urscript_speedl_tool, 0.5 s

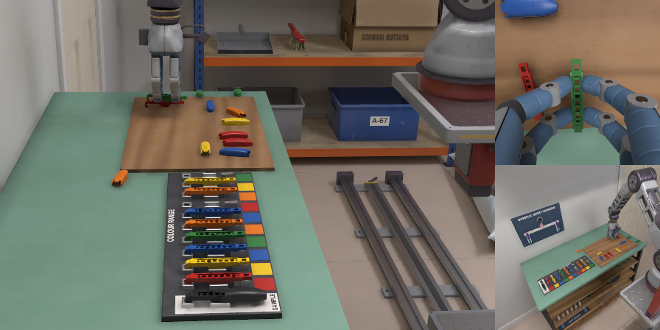R -159 456 1484, 0 100 0, 5 0 -100, 7, tips 18 -12 147, 18 11 147, -18 12 146, -18 -12 146. Base. Camera 511, 1 38 92, 100 -2 0

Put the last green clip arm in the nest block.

speedl(in_tool([0.058, 0.225, -0.015, 0.00, 0.03, -0.02]), a=5)
rq_move(255)
set_thumb([0.000, 0.000, 0.000])
set_index([0.000, 0.000, 0.000])
set_middle([0.000, 0.000, 0.000])
set_ring([0.000, 0.000, 0.000])
set_base([0.000, 0.000, 0.000])
